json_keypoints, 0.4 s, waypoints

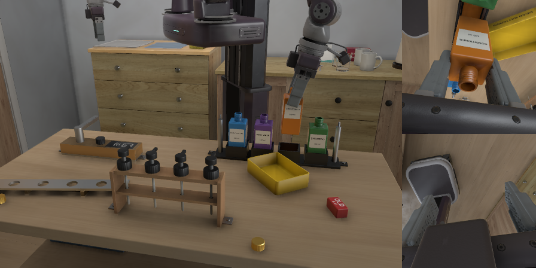R 353 -391 263, 0 0 -100, 0 -100 0, 94. L -32 495 180, 22 -13 -97, 52 85 0, 48. Base. Camera 516 1260 453, -33 -87 -38, -93 36 -2
{"right": {"points": [353.5, -391.2, 382.5, 353.3, -334.1, 262.5, 353.4, -448.1, 262.5]}, "left": {"points": [-58.0, 511.0, 295.5, -14.2, 523.8, 179.5, -49.2, 466.1, 179.6]}, "base": [0.0, 0.0, 0.000]}

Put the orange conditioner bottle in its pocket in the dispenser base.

{"right": {"points": [353.7, -391.4, 382.3, 353.5, -334.4, 262.3, 353.6, -448.4, 262.3]}, "left": {"points": [-56.5, 512.0, 266.8, -15.1, 521.1, 150.2, -51.1, 468.8, 150.6]}, "base": [-0.7, 0.4, 0.000]}
